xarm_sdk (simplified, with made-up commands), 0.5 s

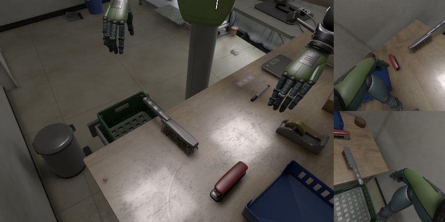R 548 -158 1154, 0 0 -100, 99 12 0, 96, tips 15 -12 123, 21 106 124, 4 106 125, -13 107 122, -28 104 102. L 581 364 1110, 1 0 -100, -90 44 -1, 96, tips 15 12 123, 21 -105 125, 4 -107 126, -13 -106 122, -28 -105 102. Camera 1133 217 1551, -62 -24 -74, -36 93 0
right.set_servo_cartesian([548.1, -157.7, 1154.4, -180.0, -0.1, 96.6])
right.set_gripper_position(850)
right.move_thumb(14.9, -12.0, 123.1)
right.move_index(21.1, 105.6, 124.2)
right.move_middle(3.9, 106.3, 125.3)
right.move_ring(-12.6, 106.7, 121.6)
right.move_little(-28.2, 104.3, 102.2)
left.set_servo_cartesian([581.4, 363.8, 1110.4, -179.4, 0.2, -115.9])
left.set_gripper_position(850)
left.move_thumb(14.8, 12.0, 123.0)
left.move_index(21.2, -104.8, 124.6)
left.move_middle(4.0, -106.7, 125.5)
left.move_ring(-12.5, -106.5, 121.7)
left.move_little(-28.2, -104.7, 102.0)

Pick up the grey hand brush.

right.set_servo_cartesian([548.2, -157.8, 1154.4, -180.0, 0.0, 96.6])
left.set_servo_cartesian([563.4, 420.1, 1129.5, -179.5, 0.3, -114.8])
left.move_thumb(14.8, 12.7, 122.3)
left.move_index(21.2, -106.0, 124.1)
left.move_ring(-12.5, -106.8, 122.0)
left.move_little(-28.1, -104.3, 102.5)
